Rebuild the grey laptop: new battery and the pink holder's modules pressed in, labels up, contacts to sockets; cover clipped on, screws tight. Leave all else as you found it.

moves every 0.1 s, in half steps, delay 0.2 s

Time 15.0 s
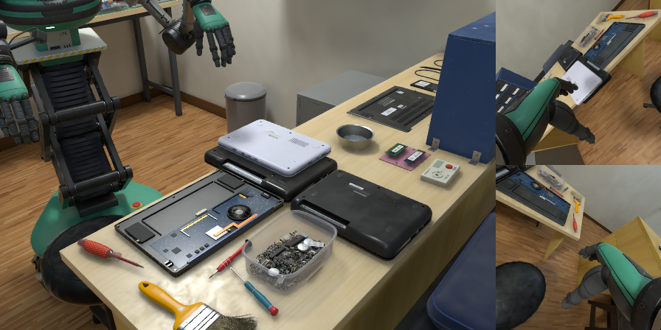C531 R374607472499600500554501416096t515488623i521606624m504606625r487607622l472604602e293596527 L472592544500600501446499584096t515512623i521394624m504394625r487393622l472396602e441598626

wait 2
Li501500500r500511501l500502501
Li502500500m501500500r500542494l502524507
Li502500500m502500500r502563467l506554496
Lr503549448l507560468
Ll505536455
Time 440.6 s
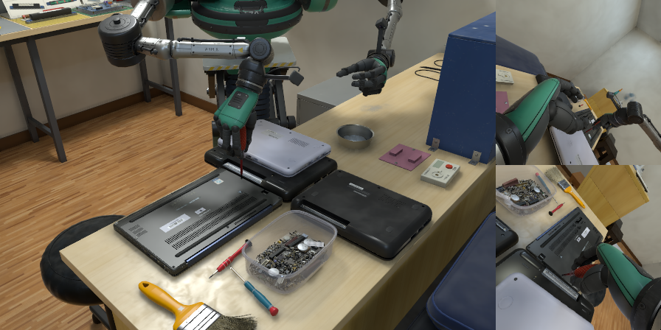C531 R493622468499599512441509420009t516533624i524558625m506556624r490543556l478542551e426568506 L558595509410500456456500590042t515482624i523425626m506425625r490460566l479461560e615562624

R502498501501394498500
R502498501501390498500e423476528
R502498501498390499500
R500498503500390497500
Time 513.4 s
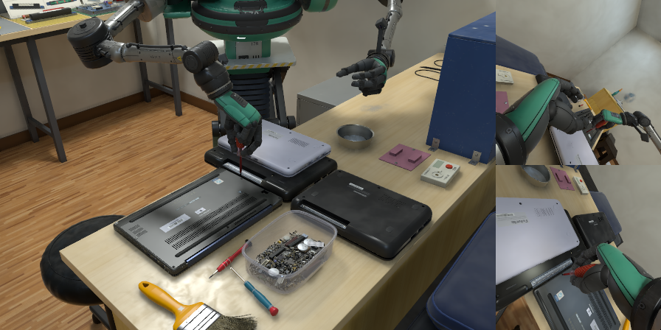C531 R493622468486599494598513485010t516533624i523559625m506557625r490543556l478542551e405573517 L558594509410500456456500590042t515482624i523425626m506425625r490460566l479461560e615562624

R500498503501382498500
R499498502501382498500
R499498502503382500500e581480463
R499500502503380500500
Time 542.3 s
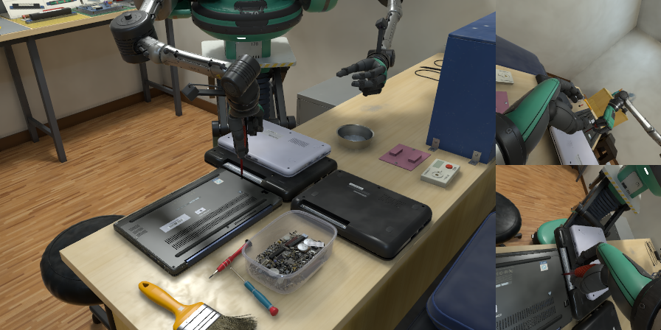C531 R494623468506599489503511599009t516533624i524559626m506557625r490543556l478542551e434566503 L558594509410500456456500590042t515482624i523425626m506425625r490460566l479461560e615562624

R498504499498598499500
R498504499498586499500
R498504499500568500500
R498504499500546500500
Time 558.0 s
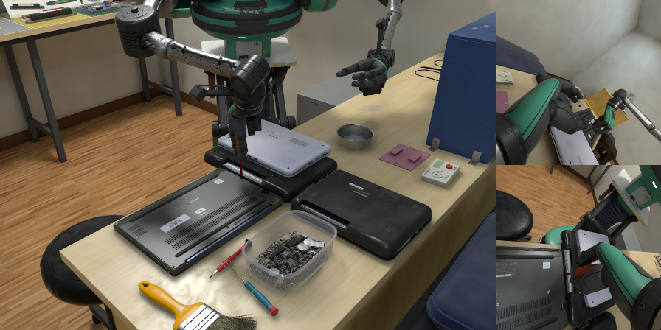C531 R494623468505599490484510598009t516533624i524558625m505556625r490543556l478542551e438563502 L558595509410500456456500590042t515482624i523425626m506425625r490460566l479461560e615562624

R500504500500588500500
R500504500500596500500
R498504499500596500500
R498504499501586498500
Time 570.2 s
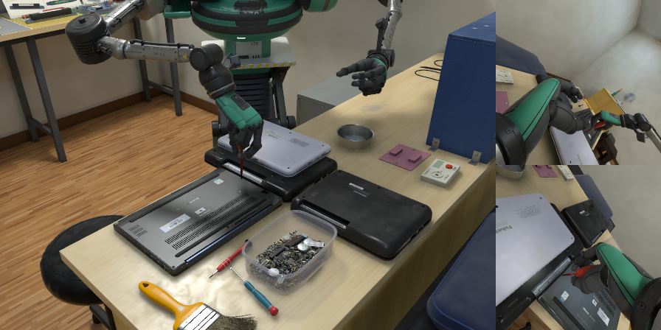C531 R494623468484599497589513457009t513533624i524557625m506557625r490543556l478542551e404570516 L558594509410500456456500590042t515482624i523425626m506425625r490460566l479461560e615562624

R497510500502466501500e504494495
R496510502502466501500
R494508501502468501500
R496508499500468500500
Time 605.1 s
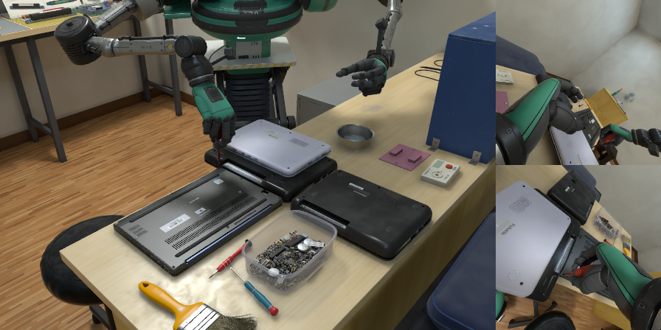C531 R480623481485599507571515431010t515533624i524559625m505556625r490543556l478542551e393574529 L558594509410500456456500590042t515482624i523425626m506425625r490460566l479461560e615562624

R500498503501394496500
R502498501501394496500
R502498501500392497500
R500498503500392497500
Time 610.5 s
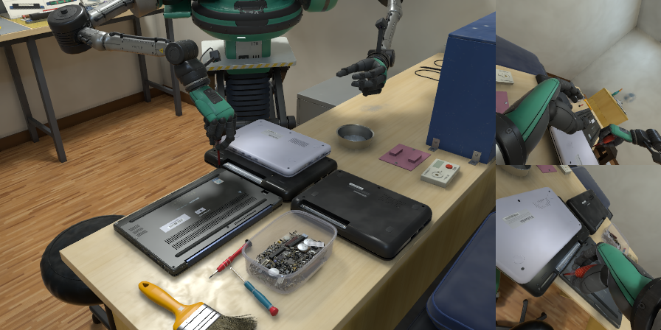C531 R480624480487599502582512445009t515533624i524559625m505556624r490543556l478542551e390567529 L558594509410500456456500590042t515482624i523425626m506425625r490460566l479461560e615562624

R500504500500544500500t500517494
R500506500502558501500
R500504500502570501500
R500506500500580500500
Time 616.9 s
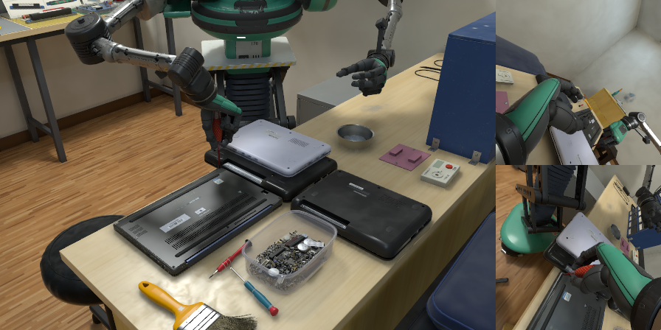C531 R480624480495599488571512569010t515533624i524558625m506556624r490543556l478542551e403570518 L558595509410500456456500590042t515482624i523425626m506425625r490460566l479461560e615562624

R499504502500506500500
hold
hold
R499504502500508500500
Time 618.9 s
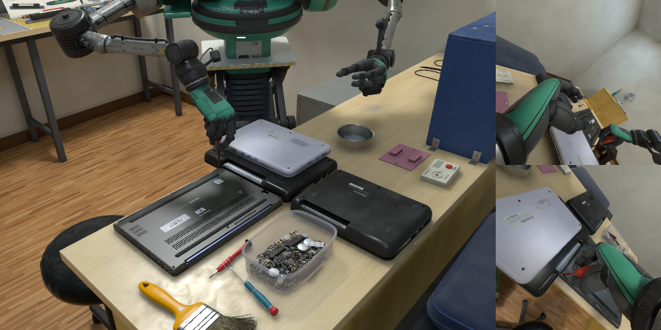C531 R480624481487599501583511445010t515533624i523558625m505556624r490543556l478542551e390570530 L558594509410500456456500590042t515482624i523425626m506425625r490460566l479461560e615562624

R499504502500546500500
R499504502502558501500
R500504500502570501500
R500506500502578501500
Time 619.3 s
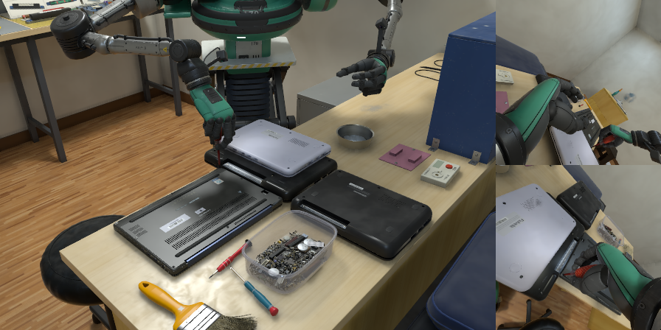C531 R480624481488599504570511430010t515533624i523558625m505556624r490543556l478542551e390571530 L558594509410500456456500590042t515482624i523425626m506425625r490460566l479461560e615562624

R499506502500584500500
R499504502500584500500
R499504502502572501500
R500504500502556501500
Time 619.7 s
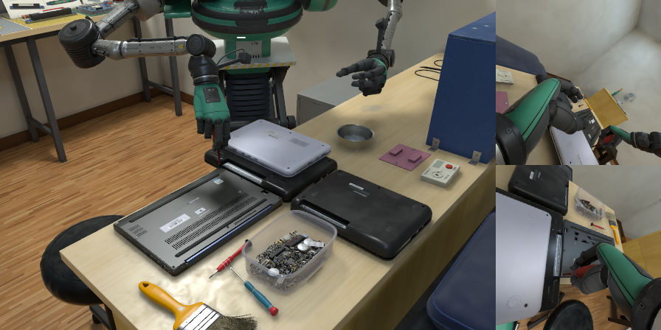C531 R480624481492599510524512404010t515533624i523558625m505556624r490543556l478542551e396577527 L558594509410500456456500590042t515482624i523425626m506425625r490460566l479461560e615562624

R500504500500532503500
hold
R500504503500502500500
R499504502
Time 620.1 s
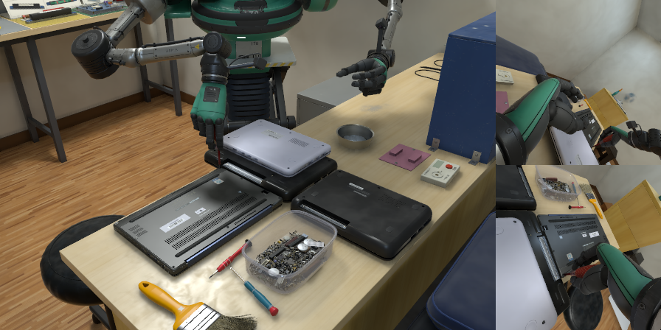C531 R480624481496599513484512402010t515533624i523558625m505556625r490543556l478542551e404582524 L558595509410500456456500590042t515482624i523425626m506425625r490460566l479461560e615562624

hold
hold
R500496500
R500490500502494501500
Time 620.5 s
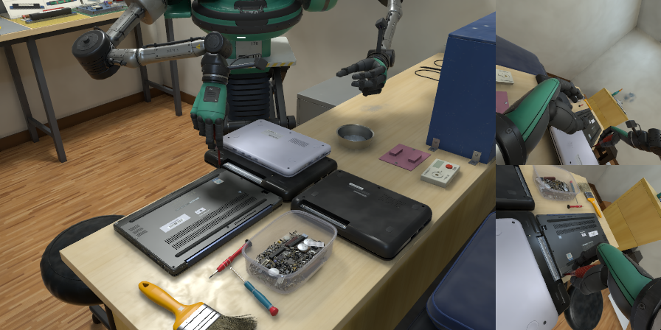C531 R480624481497599512483512402010t515533624i523558625m505556625r490543556l478542551e404582524 L558594509410500456456500590042t515482624i523425626m506425625r490460566l479461560e615562624

R502490501502458501500
R502494501500418500500
R500498503501398498500e441456529
R500498503501392498500
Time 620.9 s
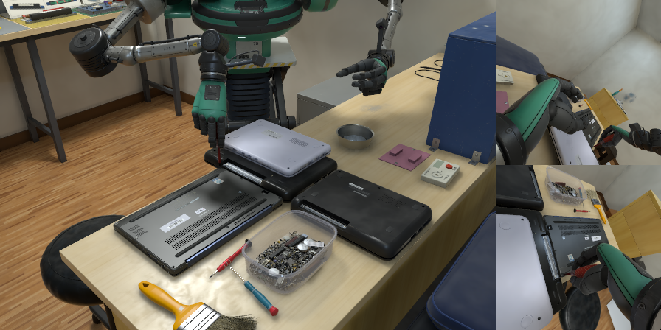C531 R480623481493599513503513401010t515533624i523558625m505556625r490543556l478542551e402581524 L558595508410500456456500590042t515482624i523425626m506425625r490460566l479461560e615562624

R502498501501392498500
R502498501501394498500
R502498501501394498500
R499500502501394498500
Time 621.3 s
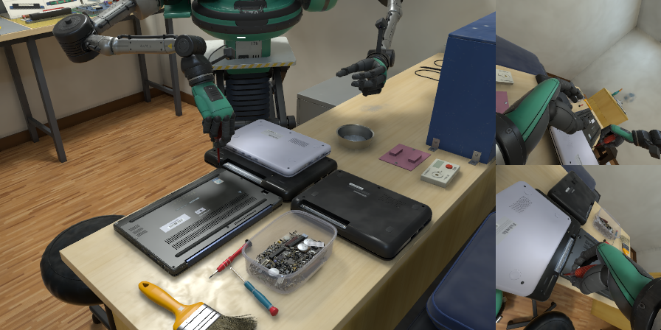C531 R480622481486599506571514431010t515533624i523558625m505556625r490543556l478542551e392573529 L558594509410500456456500590042t515482624i523425626m506425625r490460566l479461560e615562624

R500498500501392498500
R502498501501392498500
R502498501501392498500
R499500502501394498500
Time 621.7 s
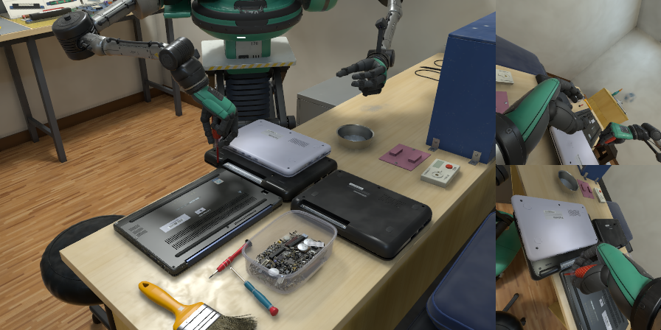C531 R480622481485599495599515501010t515533624i523558625m505556625r490543556l478542551e393570527 L558594509410500456456500590042t515482624i523425626m506425625r490460566l479461560e615562624

R499498502503394500500e552500455
R499498502502394501500
R499500502502392501500
R499500502502392501500
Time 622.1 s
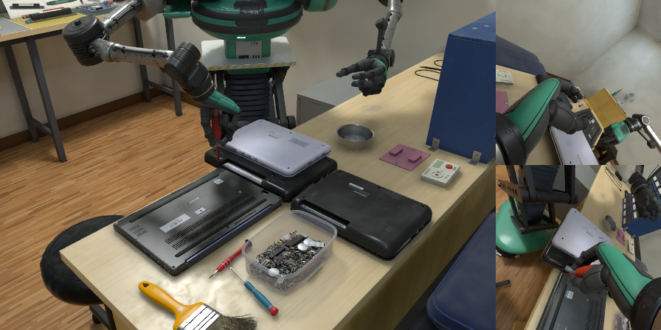C531 R480622481494599487571514570010t515533624i523558625m505556625r490543556l478542551e402572520 L558595508410500456456500590042t515482624i523425626m506425625r490460566l479461560e615562624

R497500500499394502500e553486466
R497500500499402502500e545468467
R498500499500436503500
hold
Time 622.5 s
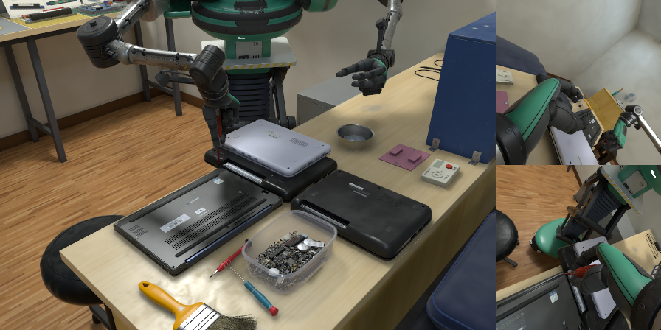C531 R480623481505599486502514599010t515533624i523558625m505556625r490543556l478542551e413571512 L558595508410500456456500590042t515482624i523425626m506425625r490460566l479461560e615562624

hold
R500498500500500500500
hold
hold
R502504501
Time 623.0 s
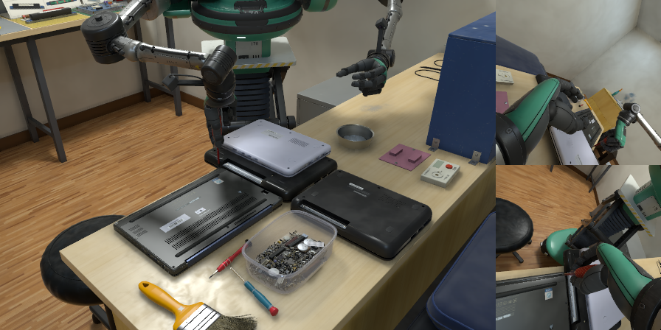C531 R480623481507599488483513598010t515533624i523558625m505556625r490543556l478542551e417567509 L558594508410500456456500590042t515482624i523425626m506425625r490460566l479461560e615562624

R502508501
R500506503
hold
hold
R500500500
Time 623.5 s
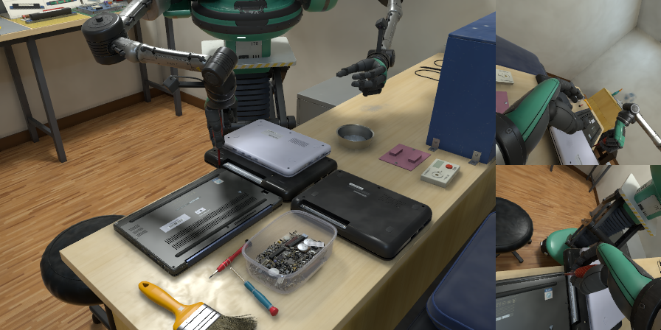C531 R480624481507599488483514598010t515533624i523558625m505556625r490543556l478542551e417568509 L558595508410500456456500590042t515482624i523425626m506425625r490460566l479461560e615562624

R500500500500502500500
R500502500500514500500
R501504498500528500500
R501504498500544500500
R501504498500556500500
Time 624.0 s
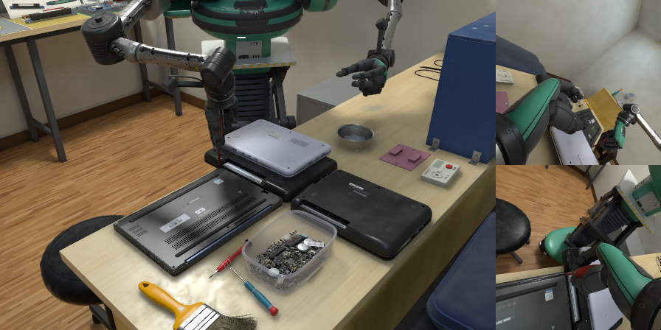C531 R480624481506599487489513599010t515533624i523558625m505556625r490543556l478542551e416568509 L558595509410500456456500590042t515482624i523425626m506425625r490460566l479461560e615562624

R501504498498572499500
R503504500498586499500
R500504500500588500500
R500504500500584500500
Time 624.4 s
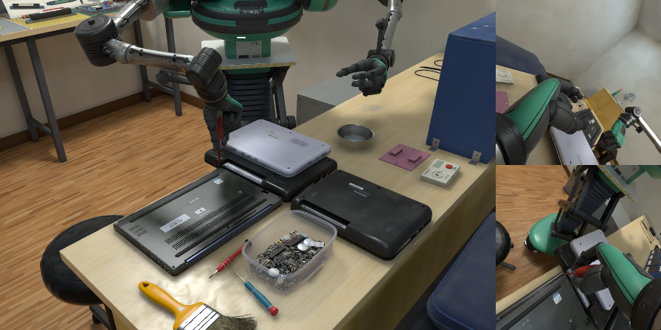C531 R480624481499599485533514593010t515533624i523559625m505556625r490543556l478542551e412570512 L558595509410500456456500590042t515482624i523425626m506425625r490460566l479461560e615562624

R500504500500570500500
R500504500500554500500
R500504500500532500500
hold
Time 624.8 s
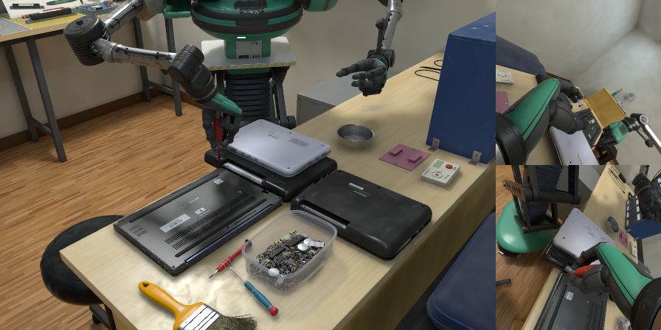C531 R480624481491599488577515562010t515533624i523558625m505556625r490543556l478542551e403571518 L558595509410500456456500590042t515482624i523425626m506425625r490460566l479461560e615562624

hold
R499504502500502500500
R498504499500514500500
R498506499500530500500
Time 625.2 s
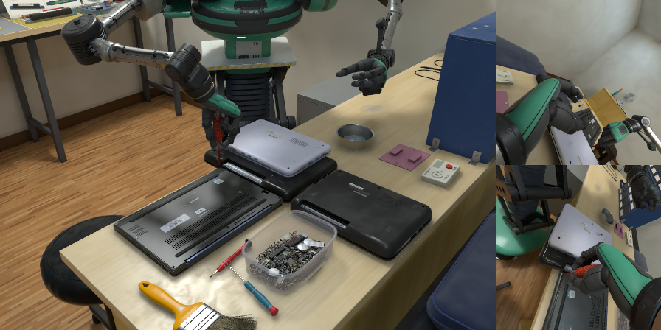C531 R480624481490599488583515554010t515533624i523558625m505556625r490543556l478542551e401571520 L558595509410500456456500590042t515482624i523425626m506425625r490460566l479461560e615562624

R498506499501546498500
R500504497500558500500
R500504497502572501500
R500506497502582501500
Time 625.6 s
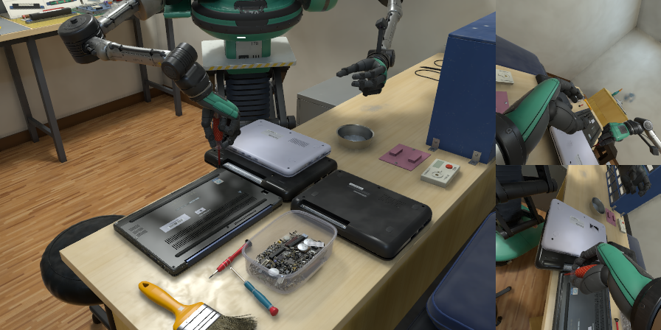C531 R480624481488599491594514532010t515533624i523558625m505556625r490543556l478542551e398571522 L558594509410500456456500590042t515482624i523425626m506425625r490460566l479461560e615562624

R498504499500586500500
R498504499500582500500
R498504499500570500500
R498504499500556500500
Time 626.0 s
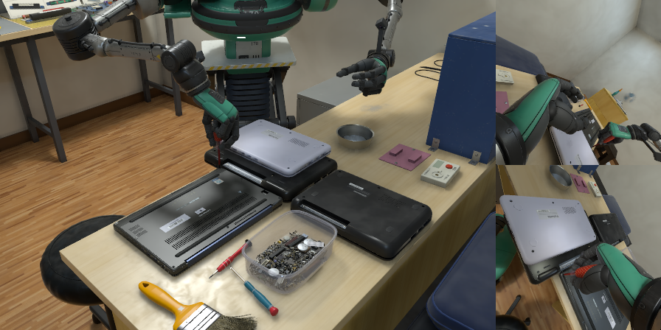C531 R480624480485599498597515483010t515533624i523558625m505556625r490543556l478542551e393571527 L558594509410500456456500590042t515482624i523425626m506425625r490460566l479461560e615562624

R498504499500532500500
R500504500500512500500
hold
hold
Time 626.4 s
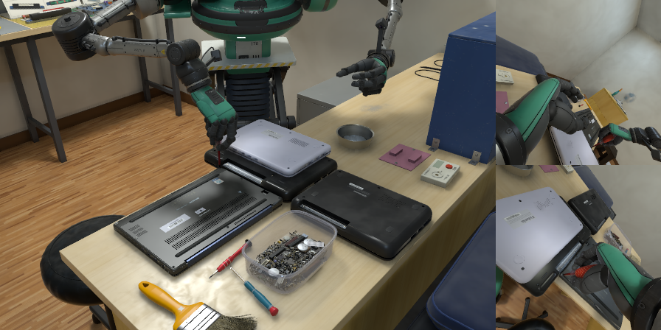C531 R480624480485599504583515446010t515533624i523558625m505556625r490543556l478542551e392571529 L558594509410500456456500590042t515482624i523425626m506425625r490460566l479461560e615562624

R499504502500502500500
R497504500500514500500
R497504500500530500500
R498504499500546500500
R498506499500558500500
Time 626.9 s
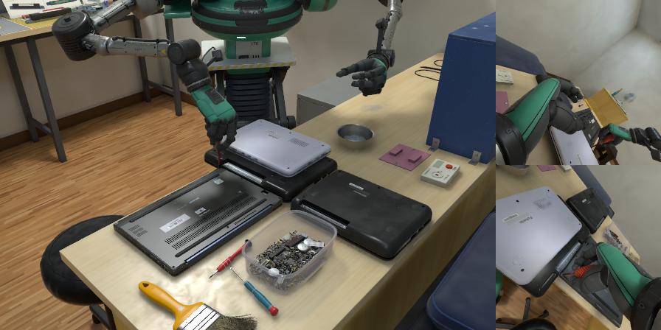C531 R480624480486599505580514442010t515533624i523558625m505556625r490543556l478542551e392572529 L558594509410500456456500590042t515482624i523425626m506425625r490460566l479461560e615562624

R496504499502570501500
R496504499503580500500
R497506500500584500500
R497506500500584500500
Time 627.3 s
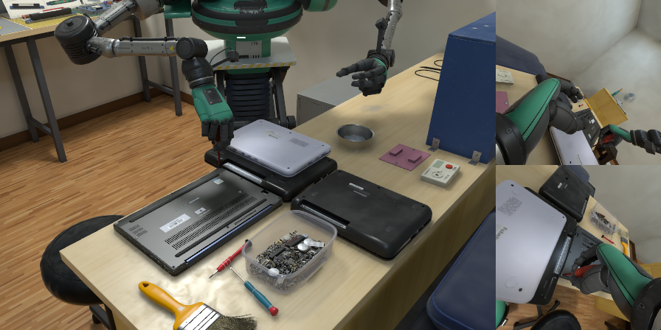C531 R480624480489599510551515415010t515533624i523558625m505556625r490543556l478542551e393574529 L558594509410500456456500590042t515482624i523425626m506425625r490460566l479461560e615562624

R497504500500572500500
R497504500502556501500
R499504502500532503500
hold
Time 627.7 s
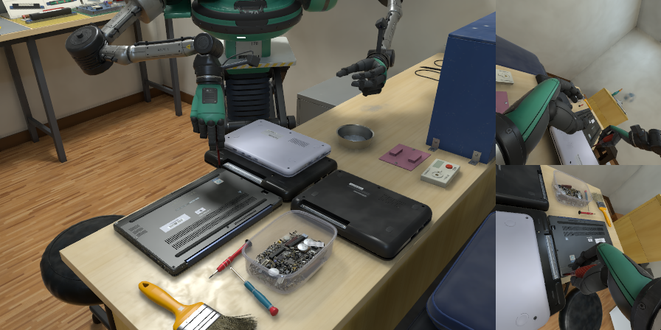C531 R479624480497599515497514401010t515533624i523558625m505556625r490543556l478542551e400580526 L558594509410500456456500590042t515482624i523425626m506425625r490460566l479461560e615562624

hold
R500504500
hold
R500496500
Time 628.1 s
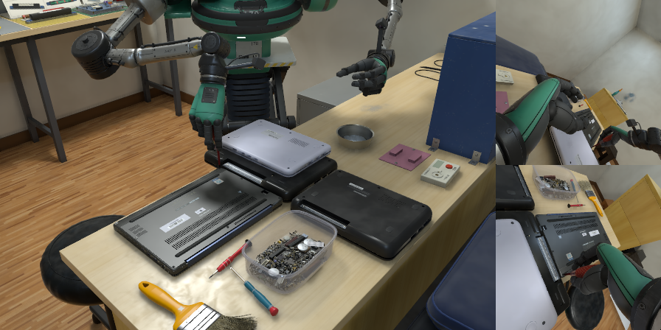C531 R479624480498599515483514402010t515533624i523558625m505556625r490543556l478542551e403582524 L558594509410500456456500590042t515482624i523425626m506425625r490460566l479461560e615562624

R500490500500494500500
R503490500500458500500
R504494501500418500500
R503496503500398500500e447460524
R503498503500394500500i498490496m501496498
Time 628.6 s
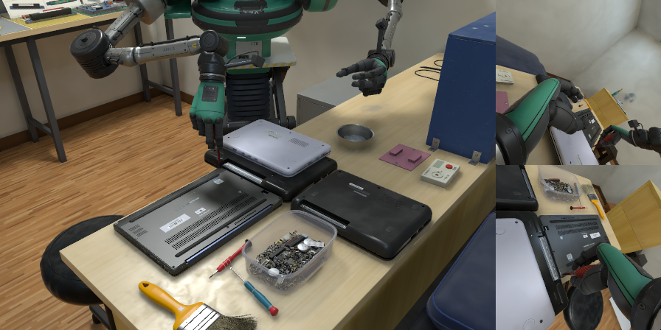C531 R480623480496599515495515401010t515533624i523558625m505556625r490543556l478542551e401581525 L558595508410500456456500590042t515482624i523425626m506425625r490460566l479461560e615562624

R503500503498392499500
R502498501500392497500t501516495
R502498501500394497500
R502498501500394497500
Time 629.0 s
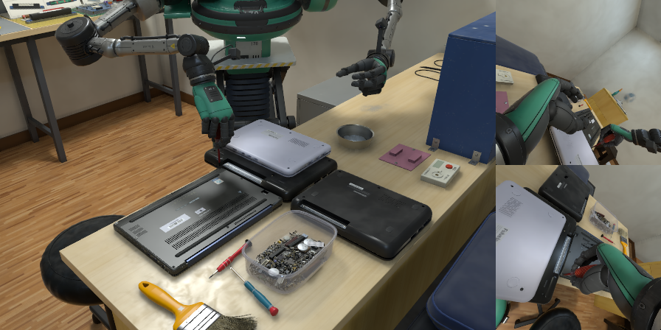C531 R480623481486599508564515425010t515533624i523559625m506557625r490543556l478542551e393574529 L558594509410500456456500590042t515482624i523425626m506425625r490460566l479461560e615562624

R502500504500392497500
R502498504500392497500
R500498503500394500500
R500498503500394500500
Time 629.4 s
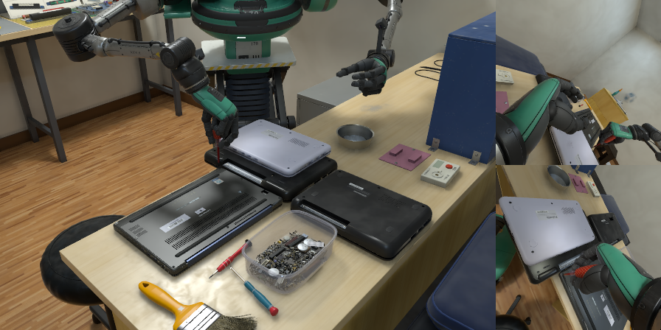C531 R480622481485599497599515491010t515533624i523558625m506557625r490543556l478542551e393572527 L558594509410500456456500590042t515482624i523425626m506425625r490460566l479461560e615562624

R500498503501392498500e550498458
R497500503501392498500
R497500500500394500500
R497500500500394500500
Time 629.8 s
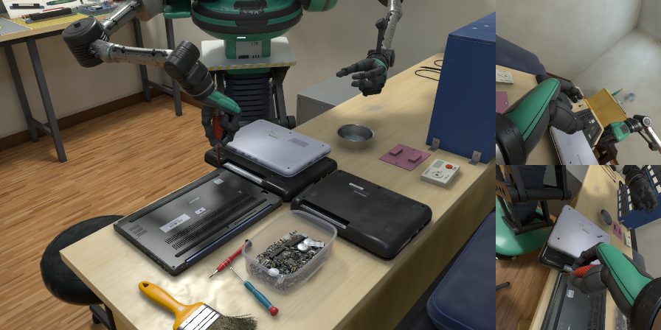C531 R480622481493599487577514562010t515533624i523558625m506557625r490543556l478542551e402573520 L558594508410500456456500590042t515482624i523425626m506425625r490460566l479461560e615562624

R497500500500392500500e553484463
R497500500502400501500e543460463
R497500500500436503500
hold
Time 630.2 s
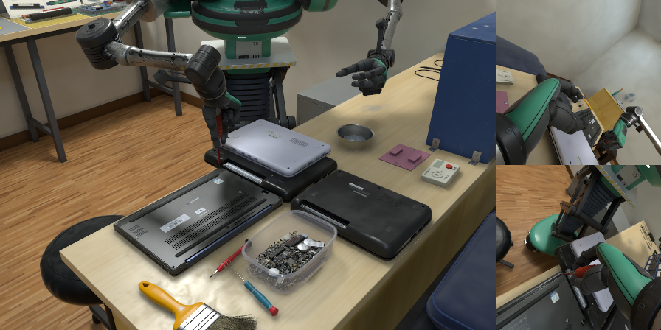C531 R480623481505599486512513598010t515533624i523558625m506557625r490543556l478542551e413571512 L558595508410500456456500590042t515482624i523425626m506425625r490460566l479461560e615562624

hold
R500498500500500500500
hold
R500500500
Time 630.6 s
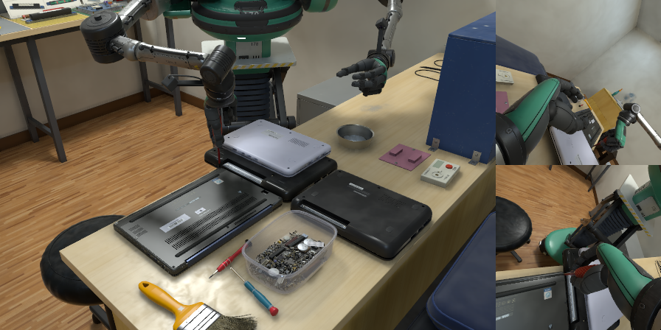C531 R480623481508599488484513598010t515533624i523558625m506557625r490543556l478542551e416567509 L558594508410500456456500590042t515482624i523425626m506425625r490460566l479461560e615562624

R500504500
R501508498
hold
hold
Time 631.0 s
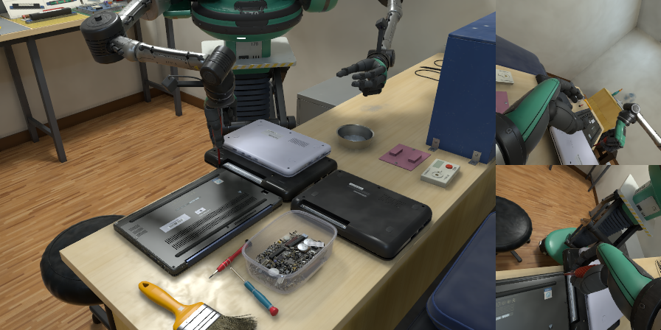C531 R480623481508599488483513598010t515533624i523558625m506557625r490543556l478542551e416567509 L558595508410500456456500590042t515482624i523425626m506425625r490460566l479461560e615562624

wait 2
R500498500
R499498502
R497498503
R499500502
R500502500
